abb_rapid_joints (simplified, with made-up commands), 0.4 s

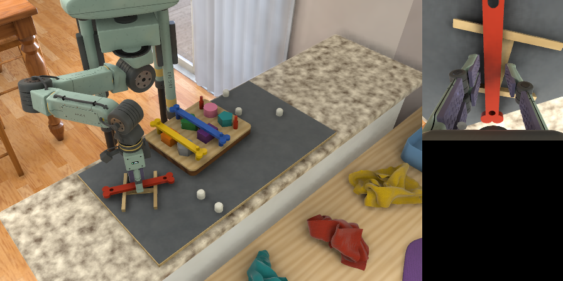R joints 66 103 -75 111 108 -99 -44, 661 -68 44, 0 1 -100, 100 2 0, 34. Torso joints 577. Base. Camera 1500 -88 954, -71 20 -68, 28 96 0
MoveAbsJ [66.4,102.7,-74.8,110.5,107.8,-99.2,-43.9], v10, fine, tool0;
g_MoveTo 34.3;
Set_torso [576.5];
Set_base [0.0,0.0,0.0];

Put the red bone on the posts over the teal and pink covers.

g_MoveTo 0.3;
Set_base [-0.2,0.0,0.0];
